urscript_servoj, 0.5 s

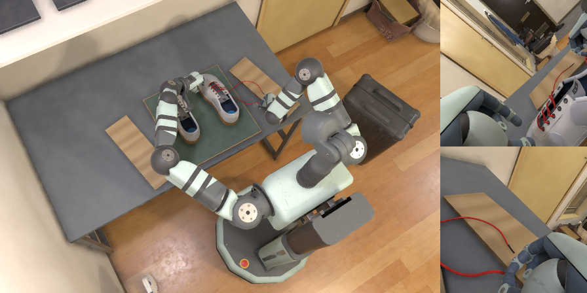R joints 119 2 36 128 69 31 98, 460 -167 793, 38 23 -90, 53 -85 1, 0, tips 15 34 92, 16 43 92, 6 37 56, -8 35 49. L joints 106 33 68 75 24 -37 -95, 597 63 927, 5 -29 -95, -27 92 -30, 9, tips 13 -24 104, 13 -55 105, 5 -37 63, -8 -34 56. Torso joints 640. Base. Camera -35 455 2260, 26 -23 -94, -52 -85 6
servoj([2.0705, 0.0282, 0.6209, 2.2397, 1.2015, 0.5492, 1.7172]) # right
rq_move(255) # right
set_thumb([0.015, 0.034, 0.092]) # right
set_index([0.016, 0.043, 0.092]) # right
set_middle([0.006, 0.037, 0.056]) # right
set_ring([-0.008, 0.035, 0.049]) # right
servoj([1.8433, 0.5733, 1.1907, 1.3013, 0.4163, -0.6506, -1.6570]) # left
rq_move(226) # left
set_thumb([0.013, -0.024, 0.104]) # left
set_index([0.013, -0.055, 0.105]) # left
set_middle([0.005, -0.037, 0.063]) # left
set_ring([-0.008, -0.034, 0.056]) # left
set_torso([0.640])
set_base([0.000, 0.000, 0.0000])

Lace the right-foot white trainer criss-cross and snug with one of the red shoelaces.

servoj([1.9911, 0.0020, 0.5877, 2.1690, 1.1845, 0.6129, 1.7322]) # right
set_thumb([0.016, 0.039, 0.089]) # right
set_index([0.017, 0.039, 0.090]) # right
set_middle([0.006, 0.037, 0.055]) # right
rq_move(225) # left
set_thumb([0.013, -0.023, 0.104]) # left
set_index([0.013, -0.056, 0.105]) # left
set_middle([0.005, -0.037, 0.062]) # left
set_ring([-0.008, -0.034, 0.055]) # left
set_base([0.000, 0.000, 0.0001])
